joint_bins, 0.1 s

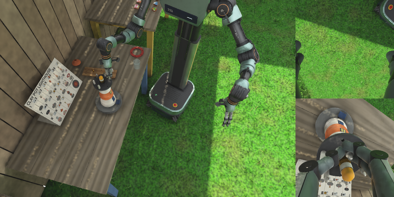R joints 34 3 82 8 -105 -48, 617 -240 340, 18 8 -98, 64 75 18, 0, tips 0 -7 146, 12 3 146, -12 12 147. L joints 15 50 88 50 -103 33, 467 512 338, 1 -1 -100, -83 -56 0, 126, tips 0 79 143, 12 -78 144, -12 -78 144. Torso joints 881. Base. Camera 1168 414 1444, -42 -26 -87, -54 84 0

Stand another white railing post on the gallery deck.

128 128 128 128 129 128 0 128 128 128 128 128 128 128 128 128 128 128 128 128 128 128 255 128 128 128 128 128 128 128 128 128 128 128 128 128
